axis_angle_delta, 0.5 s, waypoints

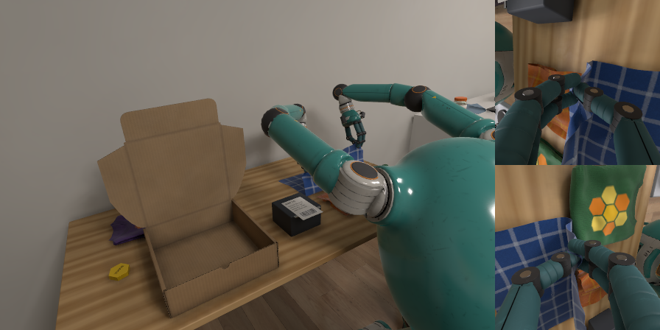R 557 -136 933, -47 -9 -88, -86 -17 48, 0, tips 0 -4 145, 12 -2 145, -12 3 147. L 496 142 903, -57 10 -81, 81 20 -55, 0, tips 0 4 145, 12 -4 147, -12 -6 145. Base. Camera -398 628 1362, 89 -25 -39, -30 -95 -9

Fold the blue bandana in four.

right position: 3.6 0.7 -2.0; rotation: 0.10 -0.99 -0.04 4.3; thumb: 0.0 2.6 -1.7; index: 0.0 -1.8 -1.1; middle: 0.0 -2.4 -1.4
left position: 2.6 0.6 -1.3; rotation: -0.10 0.99 0.06 2.0; thumb: 0.0 -2.8 -1.8; index: 0.0 2.4 -1.3; middle: 0.0 1.9 -1.0
